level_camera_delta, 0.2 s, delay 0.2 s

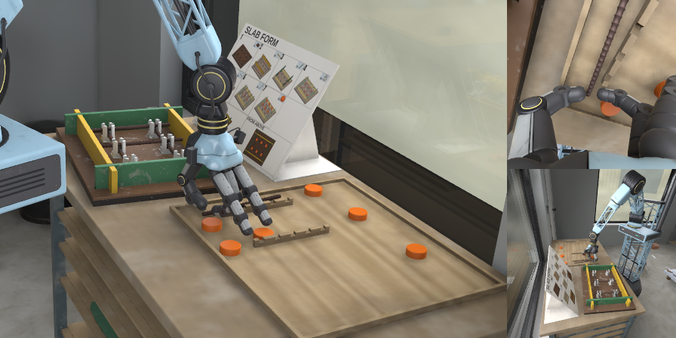R -43 738 1524, 1 100 -1, 77 -1 -64, 18, tips 0 -22 158, 30 124 157, 0 19 160, -30 125 157. Camera 1556, 2 39 92, 100 -6 0

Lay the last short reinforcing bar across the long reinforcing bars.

R500508500500500500497t500502500i500500500m500499500r500500500
